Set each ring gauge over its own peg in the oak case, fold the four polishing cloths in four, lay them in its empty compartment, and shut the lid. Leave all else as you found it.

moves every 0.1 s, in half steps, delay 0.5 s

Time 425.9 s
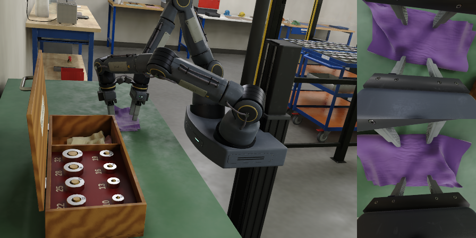C521 R469655626488599496469500595057e505529653 L447655619516598506531500405056e497577568

hold
R503504499500500500492 L503504499500500500491
hold
hold
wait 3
R502504501500500500495 L503504499502502501495
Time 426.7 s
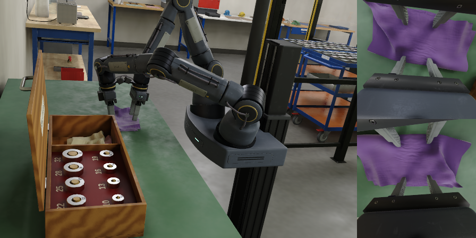C521 R469655626488599496469500595056e505529653 L447655619517598505531500405056e497577568

hold
hold
hold
R503504499500500500493 L502504501500500500494
hold
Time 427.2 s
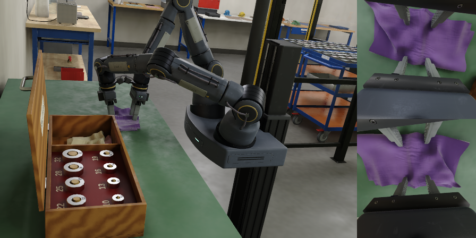C521 R469655626488599496469500595048e505529653 L447655619516599505531500405047e497578568

hold
hold
R503504499500500500494 L504504501503500499494
hold
hold
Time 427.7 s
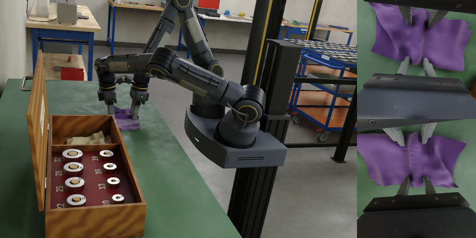C521 R469655626488599496469500595036e505529653 L447655619516599505531500405036e497577568

L504504501500500500500
R502504501500502500494 L504504501500500500494
hold
hold
R503504499
R503504499500500500494 L502504501501500498493
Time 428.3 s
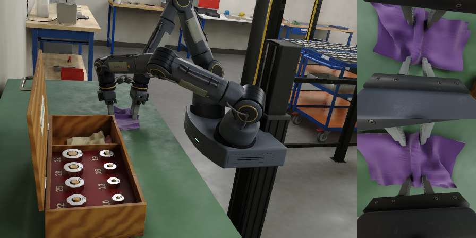C521 R469655626488599496469500595030e505529653 L447655619516599505531500405030e497577568

hold
hold
hold
R503504499500500500493 L504504501502500501494
hold
hold
